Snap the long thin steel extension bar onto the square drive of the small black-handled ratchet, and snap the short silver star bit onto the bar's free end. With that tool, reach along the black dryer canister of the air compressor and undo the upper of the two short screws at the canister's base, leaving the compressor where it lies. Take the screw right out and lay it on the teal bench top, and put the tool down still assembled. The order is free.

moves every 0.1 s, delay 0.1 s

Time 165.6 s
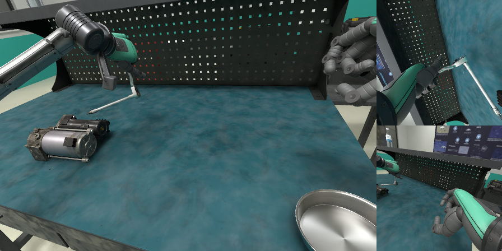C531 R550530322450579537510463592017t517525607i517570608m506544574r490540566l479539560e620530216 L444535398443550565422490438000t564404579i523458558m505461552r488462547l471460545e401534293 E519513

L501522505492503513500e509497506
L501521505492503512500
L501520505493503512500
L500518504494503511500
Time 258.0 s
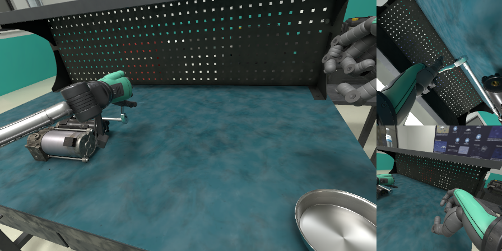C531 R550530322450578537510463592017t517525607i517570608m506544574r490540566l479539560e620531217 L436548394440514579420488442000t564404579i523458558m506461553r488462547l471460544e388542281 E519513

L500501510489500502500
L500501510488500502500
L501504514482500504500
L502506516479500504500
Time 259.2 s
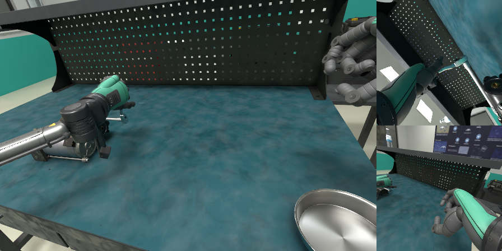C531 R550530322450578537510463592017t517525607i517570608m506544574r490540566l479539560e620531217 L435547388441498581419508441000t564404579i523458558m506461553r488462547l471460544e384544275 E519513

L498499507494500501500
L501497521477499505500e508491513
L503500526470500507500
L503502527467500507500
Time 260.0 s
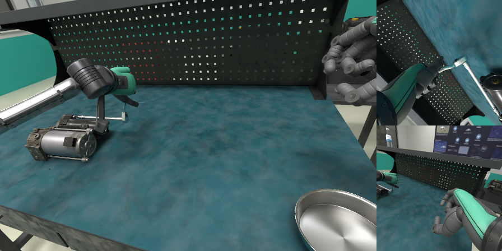C531 R550530322450578537510463592017t517525607i517570608m506544574r490540566l479539560e620530217 L438550399438529573422469446000t564404579i523458558m506461553r488462547l471460544e396540289 E519513

L495494488516501495500
L491492478528501492500
L490495474532501492500
L490499475533501492500
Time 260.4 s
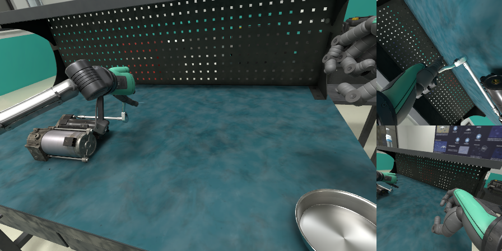C531 R550530321450578537510463592017t517525607i517570608m506544574r490540566l479539560e620531217 L436548395440517578420484442000t564404579i523458558m506461553r488462547l471460544e388542281 E519513

L491501477532501492500
L491504478530501492500
hold
L499500506493500502500
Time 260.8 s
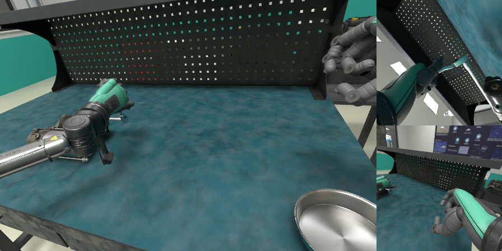C531 R550530322450578537510463592017t517525607i517570608m506544574r490540566l479539560e620531217 L434547386441491580420517443000t564404579i523458558m506461553r488462547l471460544e383545274 E519513

L501497517481500505500
L501498515483501503500
L500500511487501502500
L500501509489500502500e505493508
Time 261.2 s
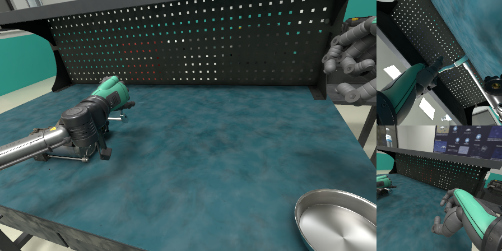C531 R550530322450578537510463592017t517525607i517570608m506544574r490540566l479539560e620530217 L435547389441501581419504441000t564404579i523458558m506461553r488462547l471460544e384544276 E519513

Re500497499 L500501509489500502500e506494508
L500501510489501502500
L500501509488501502500
L500501509488500502500
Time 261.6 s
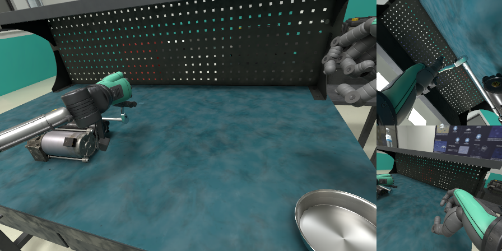C531 R550530322450578537510463592017t517525607i517570608m506544574r490540566l479539560e620530217 L436548394441513580419490442000t564404579i523458558m506460553r488462547l471460544e388543281 E519513

L500501510489500502500
L500501510489500502500
L500502510487500502500
L501504514481500504500
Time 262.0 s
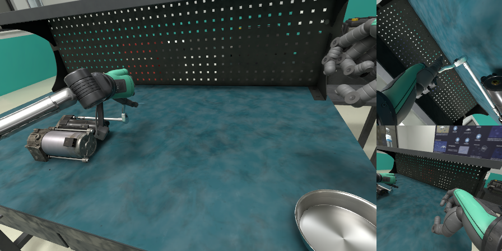C531 R550530322450578537510463592017t517525607i517570608m506544574r490540566l479539560e620530216 L437549397439523576421477444000t564404579i523458558m506460553r488462547l471460544e393541287 E519513

L503506515479500505500
L500501503495501501500
L495494488516501495500
L492492477528501492500
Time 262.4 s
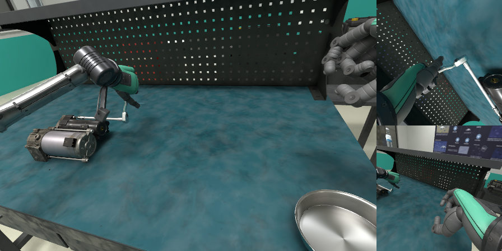C531 R550530322450578537510463592017t517525607i517570608m506544574r490540566l479539560e620530216 L438551401438533571422464448000t564404579i523458558m506460553r488462547l471460544e398540291 E519513

L490495474532501492500
L491499475533501492500
L491502476531501492500
L491505478530501493500
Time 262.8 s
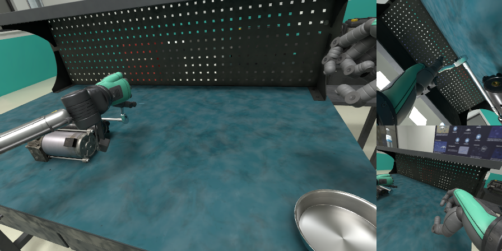C531 R550530322450578537510463592017t517525607i517570608m506544574r490540566l479539560e620530217 L435547391441505580420500441000t564404579i523458558m506460553r488462547l471460544e386544278 E519513

L495504488517501496500
L499500507493500502500
L502498521476500506500e507492512
L503500525469500507500e513491519
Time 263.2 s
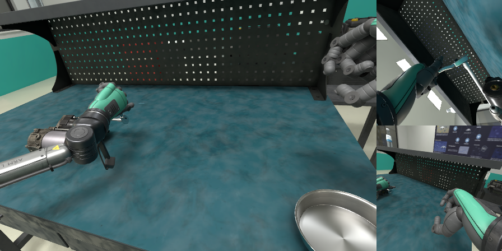C531 R550530322450578537510463592017t517525607i517570608m506544574r490540566l479539560e620530217 L435547386441492580420515442000t564404579i523458558m506460553r488462547l471460544e383545274 E519513

L504502526468500507500e520490526
L504504527467500507500
L504507525468501507500
L504508519473501506500
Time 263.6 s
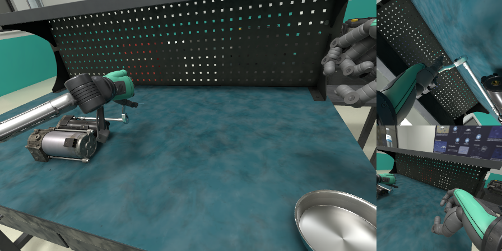C531 R550530322450578537510463592017t517525607i517570608m506544574r490540566l479539560e620530217 L437549397439522576421479442000t564404579i523458558m506460553r488462547l471460544e392542286 E519513

L500501503494501501500
L495494487516501496500
L492492477528501493500
L491495474532501492500
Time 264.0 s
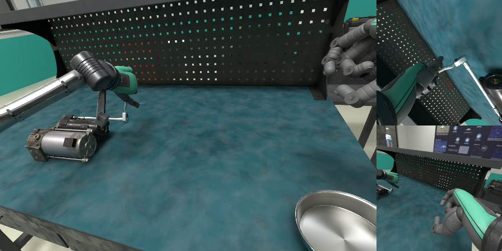C531 R550530322450578537510463592017t517525607i517570608m506544574r490540566l479539560e620530216 L437550399438528573422471445000t564404579i523458558m506460553r488462547l471460544e395541288 E519513

L491499475532501492500
L491502476531501493500
L491505478530501493500
L495504488
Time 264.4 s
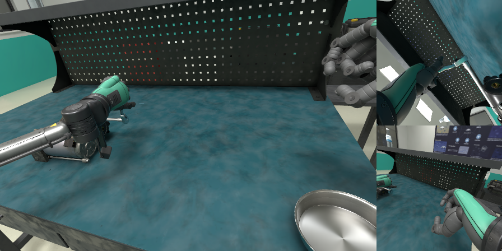C531 R550530322450578537510463592017t517525607i517570608m506544574r490540566l479539560e620530217 L435547388441498581420508441000t564404579i523458558m506460553r488462547l471460544e384544276 E519513

L499500507494501502500
L502498521476500506500
L504500526469499507500
L504503527468500508500e521490528
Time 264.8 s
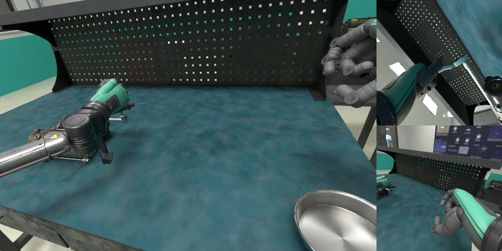C531 R550530322450578537510463592017t517525607i517570608m506544574r490540566l479539560e620530217 L435547389441499581419507441000t564404579i523458558m506460553r488462547l471460544e384545276 E519513

L505504527467501508500
L504506524468501507500
L504508520471501506500
L503506511482501504500
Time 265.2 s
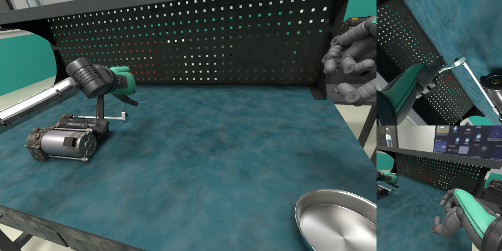C531 R550530321450578537510463592017t517525607i517570608m506544574r490540566l479539560e620530216 L437550399438529573422470446000t564404579i523458558m506460553r488462547l471460544e396540289 E519513

hold
hold
L499499500
hold
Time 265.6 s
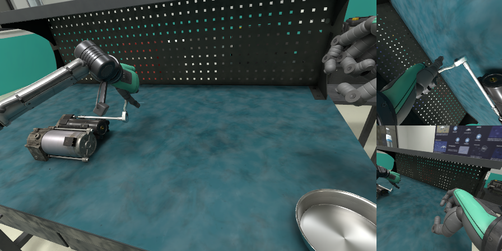C531 R550530321450578537510463592017t517525607i517570608m506544574r490540566l479539560e620530216 L438552402437538568423459452000t564404579i523458558m506460553r488462547l471460544e402538293 E519513

L499499499502500500500
L497495491512500498500
L494492483523500495500
L492493477529501493500
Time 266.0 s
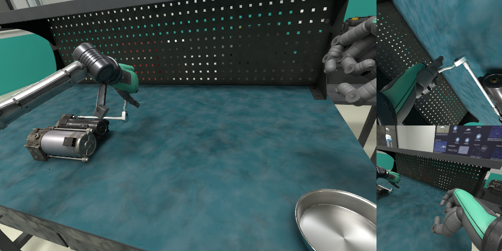C531 R550530321450578537510463592017t517525607i517570608m506544574r490540566l479539560e620530216 L438551401438534570422464448000t564404579i523458558m506460553r488462547l471460544e399539291 E519513

L491496475532501492500
L491499475532501492500
L492502477531501493500
L492505478530501493500
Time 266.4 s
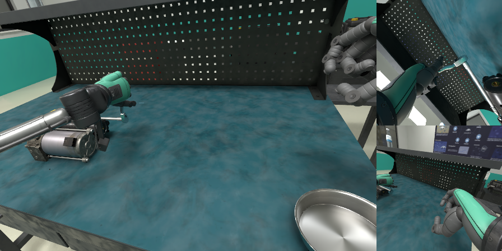C531 R550530322450578537510463592017t517525607i517570608m506544574r490540566l479539560e620530217 L435547391441506580419500441000t564404579i523458558m506460553r488462547l471460544e385544278 E519513

L494505485521501495500
L497503498506500499500
L499500507495500502500
L500499509491500503500
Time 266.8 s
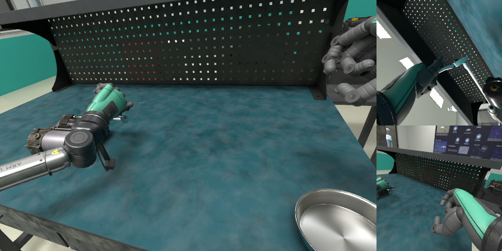C531 R550530322450578537510463592017t517525607i517570608m506544574r490540566l479539560e620530217 L434547385442488580419520445000t564404579i523458558m506460553r488462547l471460544e383545273 E519513

L500499509490500502500
L499499509490500502500
L500500509490500503500
L500501509490500503500
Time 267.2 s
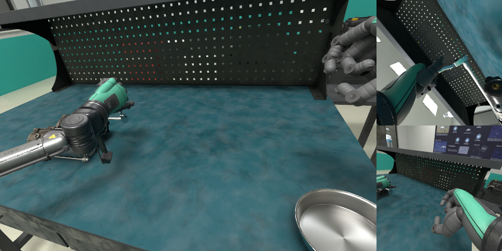C531 R550530322450578537510463592017t517525607i517570608m506544574r490540566l479539560e620530217 L435547387442496581419511442000t564404579i523458558m506460553r488462547l471460544e383545275 E519513

L500501510489500502500e505494508
L500501510489499502500
L500502510489500503500
L500502510488500503500
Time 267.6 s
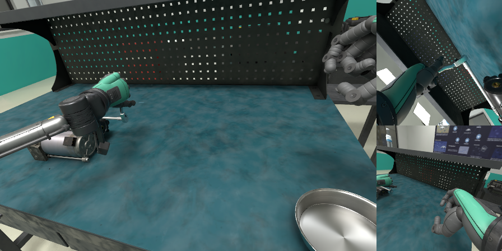C531 R550530321450578537510463592017t517525607i517570608m506544574r490540566l479539560e620530217 L436547391441507580419499441000t564404579i523458558m506460553r488462547l471460544e386543278 E519513

L500502510489500503500
L500502509489500502500
L501502509489500502500
L501502510489500503500
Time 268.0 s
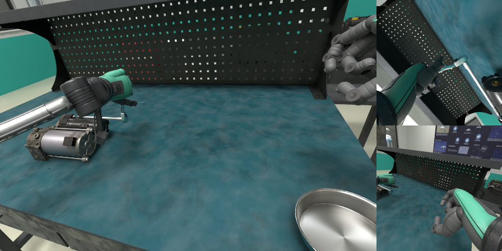C531 R550530321450578537510463592017t517525607i517570608m506544574r490540566l479539560e620530217 L436548394440517578420485442000t564404579i523458558m506460553r488462547l471460544e389541282 E519513

L501503511487500503500
L502505514481500505500
L503507515479500505500m499498501r500498501l500499502
L500502504496500501500
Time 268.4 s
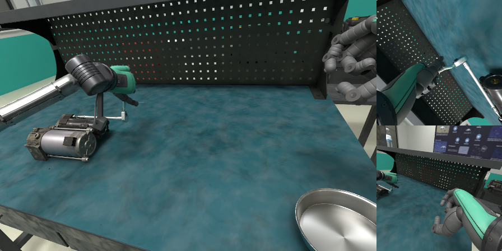C531 R550530321450578537510463592017t517525607i517570608m506544574r490540566l479539560e620530217 L437549399439530573421469447000t564404579i523458558m506460553r488462547l471460544e396540289 E519513

L495494488517500496500m499496500r500498499l500499499
L492493477529501493500m500498500r500499500l500499501
L491496474533501492500
L491499475533501492500m500496500r499498498l500499498
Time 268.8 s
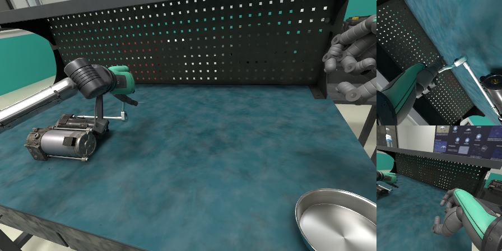C531 R550530321450578537510463592017t517525607i517570608m506544574r490540566l479539560e620530217 L437548396439522577421480443000t564404579i523458558m505461553r488462548l471460544e391541285 E519513

L491502477532501492500
L492505478531501493500
L494505485522501495500
L497502498506501499500r500498499
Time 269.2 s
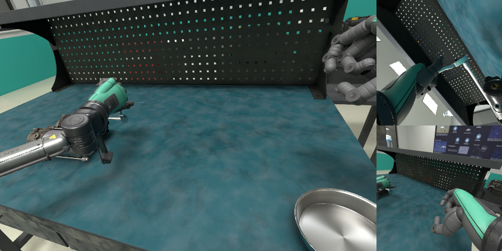C531 R550530321450578537510463592017t517525607i517570608m506544574r490540566l479539560e620530217 L434547384441489580420520444000t564404579i523458558m506461553r488462547l471460544e382545273 E519513

L499499506495500502500
L500499509491500502500
L500499509491500502500
L499499508491500502500
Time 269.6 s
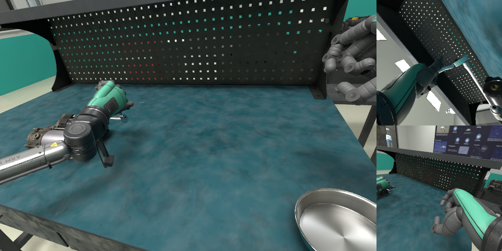C531 R550530321450578537510463592017t517525607i517570608m506544574r490540566l479539560e620530217 L434547386441492581419516443000t564404579i523458558m506461553r488462547l471460544e383545274 E519513

L500499509491500502500
L500500509490500503500e504494506
L500501510489501503500
L500501510489501502500
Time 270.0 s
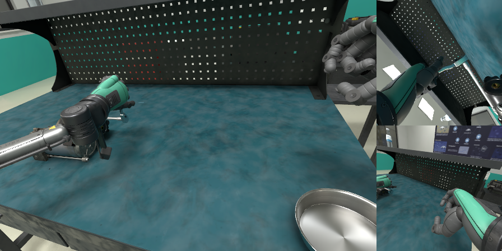C531 R550530321450578537510463592017t517525607i517570608m506544574r490540566l479539560e620530217 L435547389441501581419504441000t564404579i523458558m506461553r488462547l471460544e384544276 E519513

L500502509489500502500
L500501510490500503500
L500502510490500503500
L500502509489500502500
